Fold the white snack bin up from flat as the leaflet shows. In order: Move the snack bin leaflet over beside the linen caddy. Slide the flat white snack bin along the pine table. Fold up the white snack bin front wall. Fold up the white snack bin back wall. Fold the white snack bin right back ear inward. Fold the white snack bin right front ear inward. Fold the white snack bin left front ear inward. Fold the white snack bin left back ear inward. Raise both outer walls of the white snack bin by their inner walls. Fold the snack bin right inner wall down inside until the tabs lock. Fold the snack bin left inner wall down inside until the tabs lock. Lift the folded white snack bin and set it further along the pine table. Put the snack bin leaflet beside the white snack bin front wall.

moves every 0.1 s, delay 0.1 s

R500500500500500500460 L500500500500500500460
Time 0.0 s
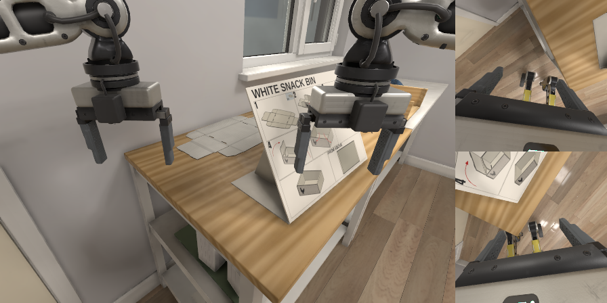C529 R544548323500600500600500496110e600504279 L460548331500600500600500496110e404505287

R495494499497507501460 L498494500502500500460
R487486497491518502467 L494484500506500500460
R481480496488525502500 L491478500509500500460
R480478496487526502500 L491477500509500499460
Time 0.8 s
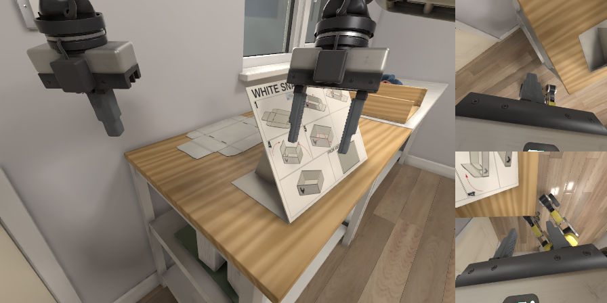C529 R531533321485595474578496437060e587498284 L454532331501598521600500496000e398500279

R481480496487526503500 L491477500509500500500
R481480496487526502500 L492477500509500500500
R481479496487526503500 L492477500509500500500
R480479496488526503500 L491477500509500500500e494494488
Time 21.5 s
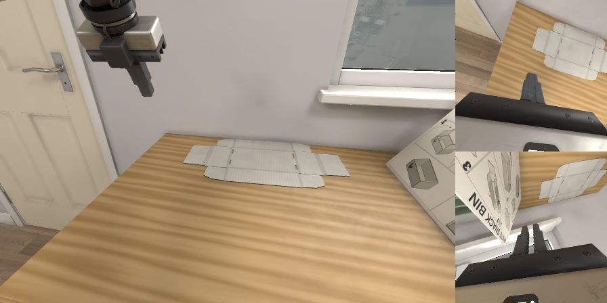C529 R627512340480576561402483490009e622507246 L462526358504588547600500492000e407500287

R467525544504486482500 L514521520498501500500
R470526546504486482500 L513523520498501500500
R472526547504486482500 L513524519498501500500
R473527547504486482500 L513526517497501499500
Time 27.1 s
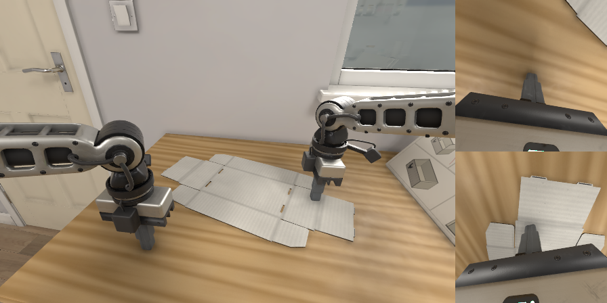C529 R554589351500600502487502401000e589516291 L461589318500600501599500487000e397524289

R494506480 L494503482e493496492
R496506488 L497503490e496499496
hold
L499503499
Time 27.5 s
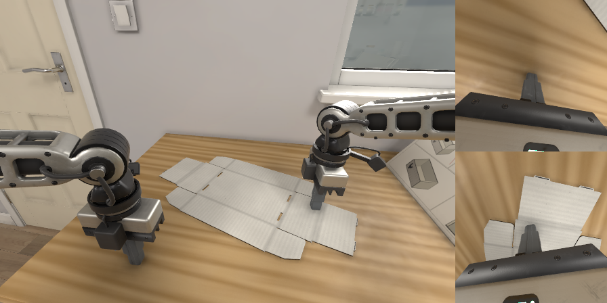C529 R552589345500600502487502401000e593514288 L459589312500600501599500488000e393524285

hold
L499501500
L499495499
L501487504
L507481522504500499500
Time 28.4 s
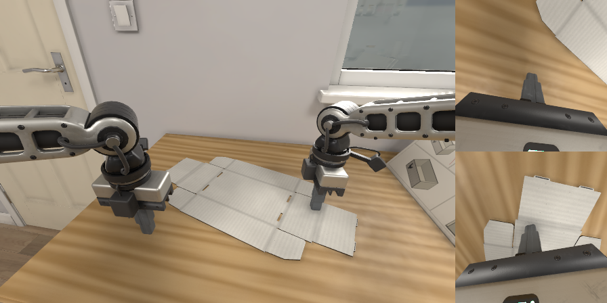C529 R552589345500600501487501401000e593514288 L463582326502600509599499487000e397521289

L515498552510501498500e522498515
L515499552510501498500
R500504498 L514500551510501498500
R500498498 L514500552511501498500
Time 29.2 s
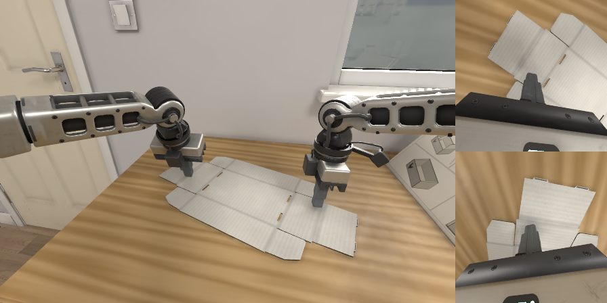C529 R553585346500600500480500402000e593512288 L477581373509592538598497483000e422526303

R517500514500518500500 L514504551511501498500
R516504512500518500500 L514509549510501498500
R514508511500517500500 L513513546510501498500
R509510507500510500500 L508514529507501499500
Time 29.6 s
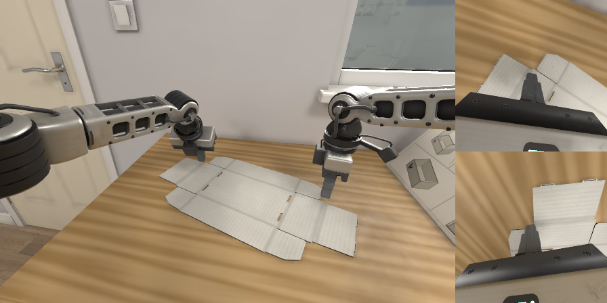C529 R560585351500600500457500410000e593514288 L482583393512586549598497481000e435531306

R503510502500503500500 L503512510
R500508500 L500508502
R500507500 L500508501
R500505500
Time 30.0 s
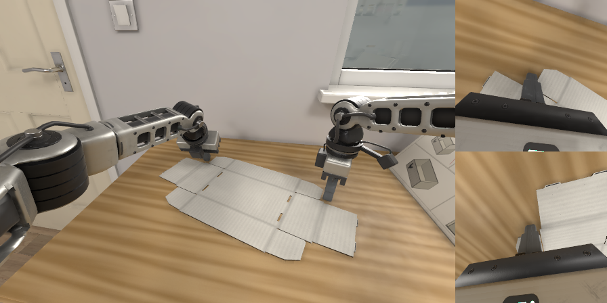C529 R562589352500600500449500414000e592516289 L484588400513583554598497480000e443536307

hold
hold
R496503498 L501505497
R493503497 L502505493
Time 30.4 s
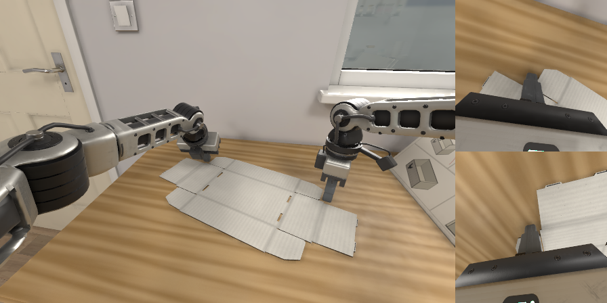C529 R562589353500600501449501414000e592516290 L484588400513582555598497480000e442536307

R492503496 L501505489497500500500
R494503496499498501500 L498505488494499500500
R496503496499496501500 L495505487492497500500
R496503496499495500500 L492505484490496501500
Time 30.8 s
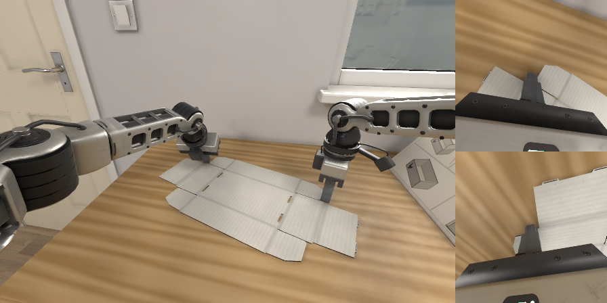C529 R561589352500600501450501413000e592516289 L484588397513585552598496482000e439535307

R495503494499495500500 L489505479488495501500
R494503493499494501500 L487505476487494501500
R493503493499493501500e500497499 L486505474487494500500
R494503494499492500500 L487505475488494500500
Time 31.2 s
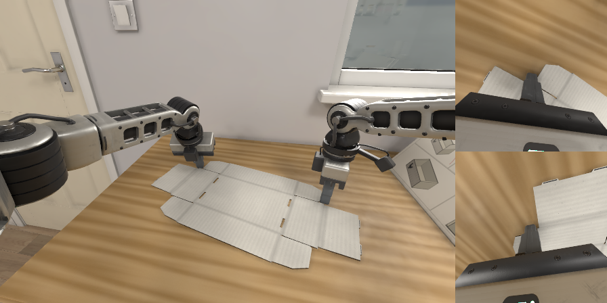C529 R559589350500600501458501409000e593515289 L478588388508592537599495491000e435533306

R493503494499493500500 L488505475488494501500
R493503494499493501500 L488505475488494501500
R493503494499493501500 L488505475487494501500
R492503494499493501500 L488505475487493501500
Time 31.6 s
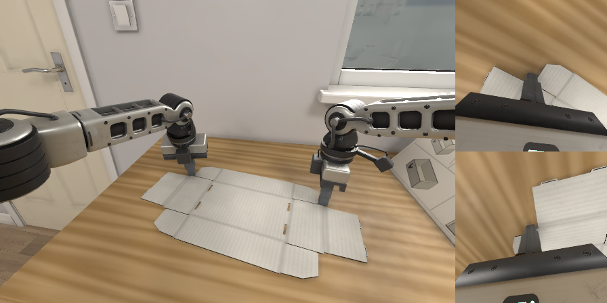C529 R557589348500600501467501406000e593515289 L473589378504597522600495501000e431531306

R492503494499493500500 L488505474488493501500
R492503494499493500500 L488505474489493501500
R491503493499493501500 L488505474488494502500
R491503494500493501500 L489505474488494502500
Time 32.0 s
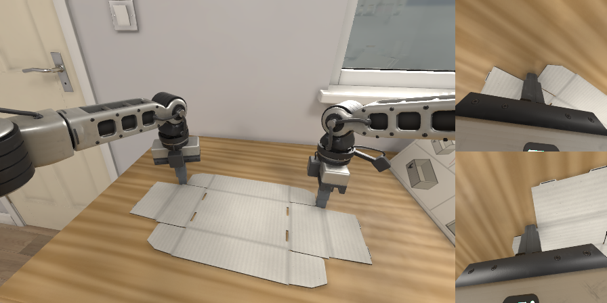C529 R555589347501600500475501403000e593514289 L469589369502600510599497511000e427531305

R491503494500493500500 L489505474492493501500e485496496
R491503494499493501500 L489504475496494501500
R491504494498494501500 L491504478498495501500
R493503495499496501500 L494504484499496500500
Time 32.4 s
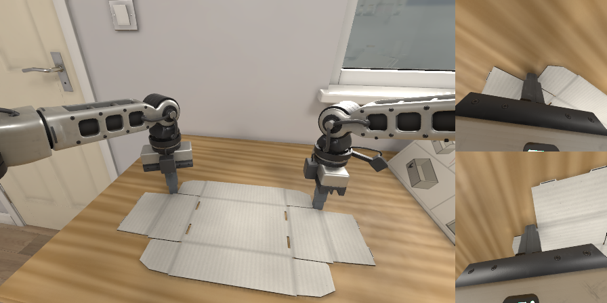C529 R553589345500600501485501401000e593514288 L465589359500600501598500520000e421529303

L496504491
hold
hold
R505501504 L496502506
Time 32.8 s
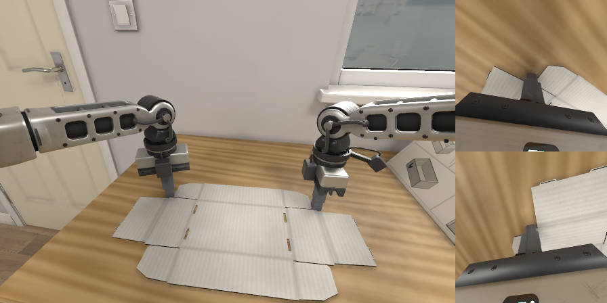C529 R552589345500600501487501401000e593514288 L464589356500600501597500522000e417528301

R510496508499500500540 L494497514498501500500
R506480503500501500540 L496483512499503496500
R493466492501500500540 L504470501500504491500
R481471478501500500540e501479491 L514472491501505487500
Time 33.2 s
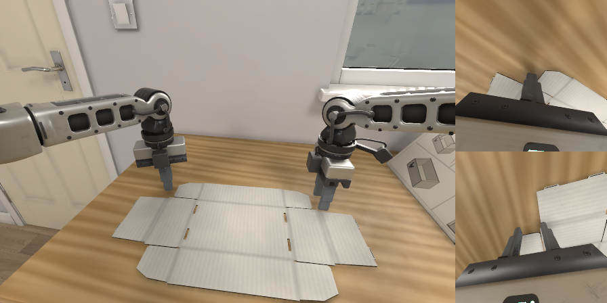C529 R554583345500600500486500401049e593513287 L463584360505600499598496519000e418528302

R472487468500500500532 L525483485500508484500
R469496464501500500500 L530492482500508482500
R468498463 L532497481500508481500
R468500463501500500500 L533499480500508481500
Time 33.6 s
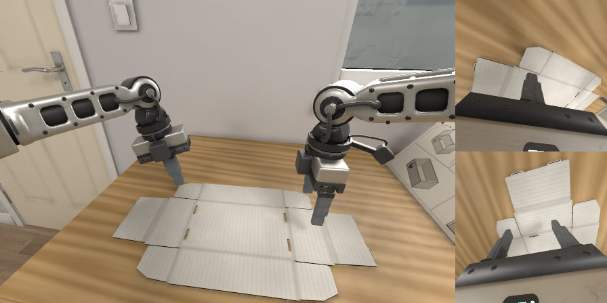C529 R542577332500600502487502401081e594506284 L474578353529596498595472509000e412528299

R468501464 L533501480500508482500
R468502463e486487501 L532501481500508482500
R468502463501500500500 L532501481500508481500
R468502463 L532502481500508481500
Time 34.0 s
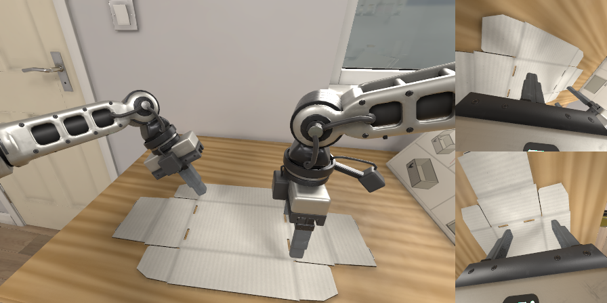C529 R528578315501600504487504401081e590500284 L488577345553584493584446497000e408535298

R470502466 L529502482500508483500
R482501479 L518501489500505490500
hold
R500500500 L501500500
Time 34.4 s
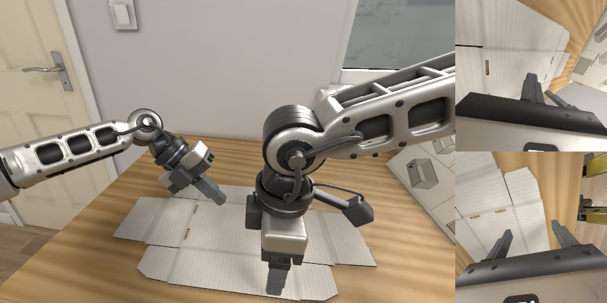C529 R518578304501600505487505401081e582496285 L498578338568572488572431490000e407543297

L500500500
R500501501 L500502500
R500504500 L499511500e499502499
R500508500 L499521500e499507498
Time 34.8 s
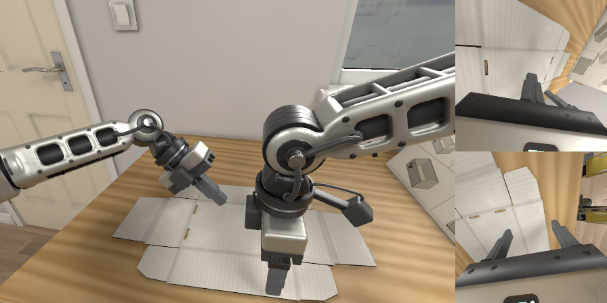C529 R517579304501600504487504401081e582496285 L498579338568572488572431490000e407543297

R500509500 L499521500e499508498
R499509500 L499516500
R499509500501500500500 L500511500
R499508501 L500510500
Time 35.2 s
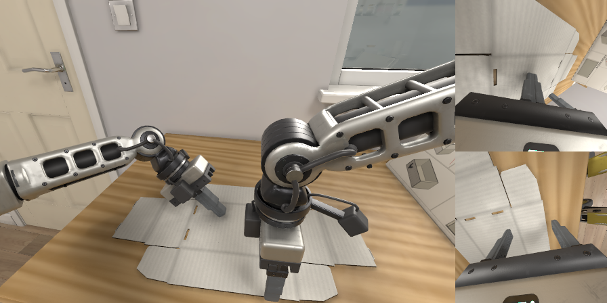C529 R517583304501600504487504401081e581498287 L498587338568572488572431490000e407546296

R500505500
L500507500499500500500
hold
hold
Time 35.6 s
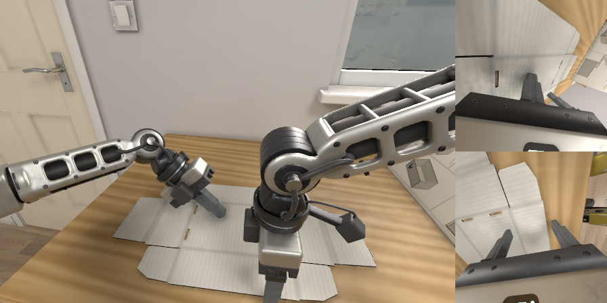C528 R517585304501600505487505401081e580499288 L498587339569571487570430490000e407547296

R500507501 L500515498
R500512501 L500521496
R500512502 L500522496
R500509504
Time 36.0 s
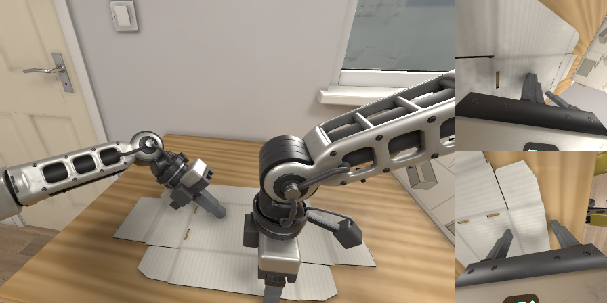C528 R517588304501600505487505401081e580500289 L498588339571570489569429489000e407548296

R501505509
R502502513
R502502512
hold
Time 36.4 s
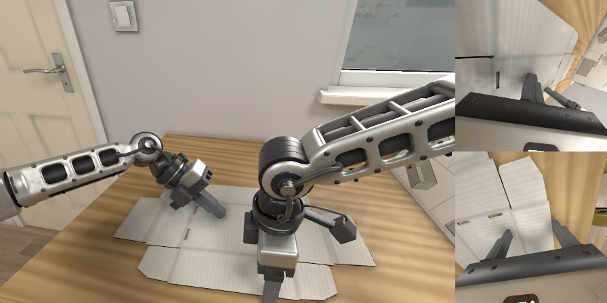C528 R517589307501600503487503401083e580502290 L498588339571570489569428489000e406548296

hold
R501497507
R501493507
R501488508502500500500
R501485509
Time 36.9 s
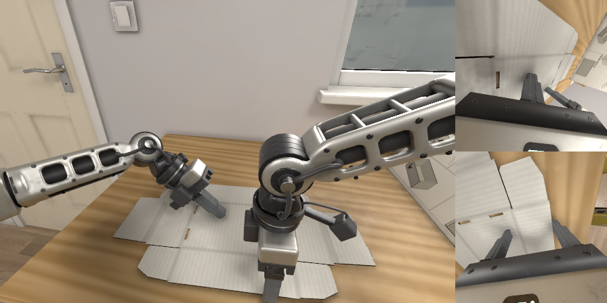C528 R518587307501600504487504401083e581501290 L498588339571570489569428490000e406548296

R501483512e501490494
R501481515
R501481518
R501482521
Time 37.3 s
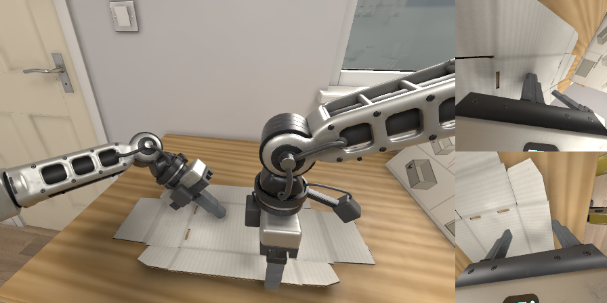C528 R518581309501600503487503401083e581499288 L498588339571570490569428490000e406548296

R502485525
R503489528
R503494530
R503500530
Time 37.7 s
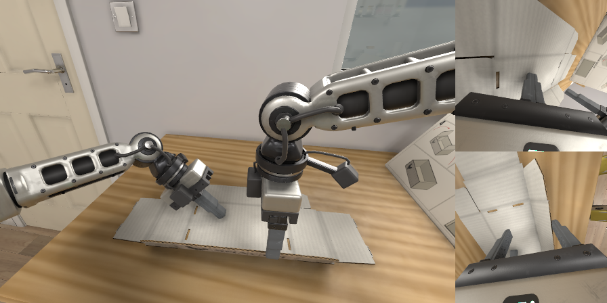C528 R519574317501600503488503401083e582499288 L498588339571570490569428490000e406549296

R503506529
R503512528
R503517525
R502522521
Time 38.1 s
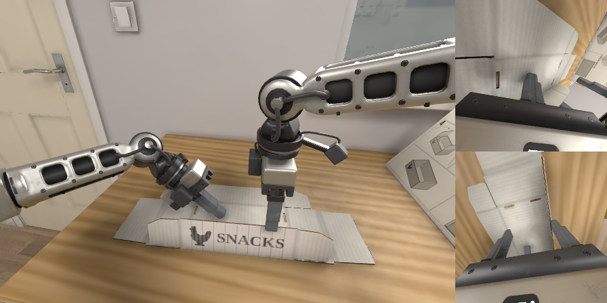C528 R520573328500600503487503401080e580501290 L498588339571570490569428490000e406548296

R502525516
R501525509
R500520502
hold
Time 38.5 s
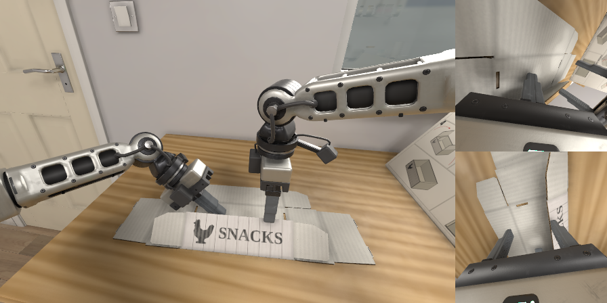C528 R521578336500600505487505401078e578506293 L498588339571570489569428490000e406548296

hold
hold
R499505490
R498495487e502490494
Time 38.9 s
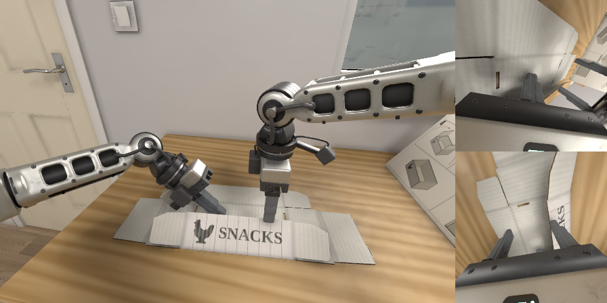C528 R522578336501600505487505401078e578506293 L498588339571569489569428490000e406548296

R500487505500500500500
R503486524498500501500 L499520495
R504496534497501501500 L500515495
R504508534497500500500 L500509495
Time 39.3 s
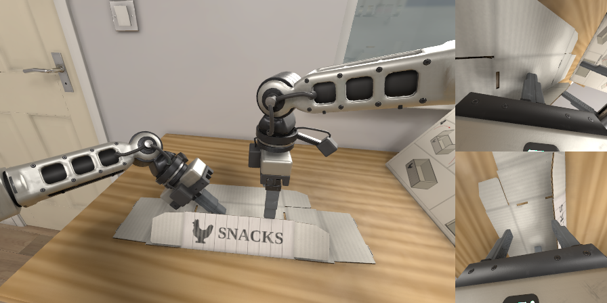C528 R522573339500600502487502401081e575506294 L498588339571570489569428490000e406548296

R504515533497500500500 L500501495
R504519531497500501500 L499495492499501503500
R502525522498500501500 L497494477502498502500
R501530512498500500500 L496495464505495500500
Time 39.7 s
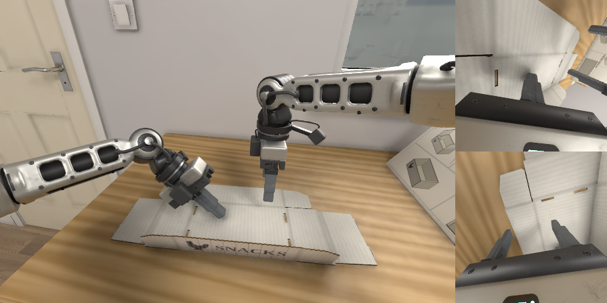C529 R524579351499600497487497401081e569513298 L497586337569572488571430490000e406547295

R500523504 L496504472e479496485
R500514499 L499513490
R499506493 L500518501
R499502489 L500521503
